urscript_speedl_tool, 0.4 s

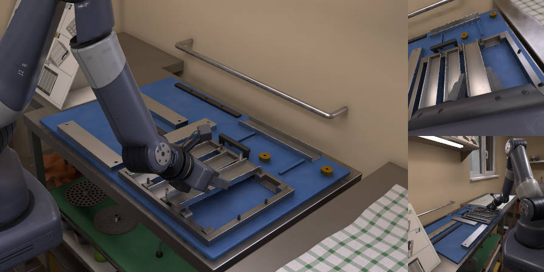R 57 639 897, 59 60 54, 68 -1 -74, 43. Base. Camera 694, 3 51 86, 100 -5 0

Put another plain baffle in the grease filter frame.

speedl(in_tool([-0.014, 0.002, 0.014, 0.00, 0.02, -0.01]), a=5)
rq_move(180)
set_base([0.000, 0.000, 0.000])
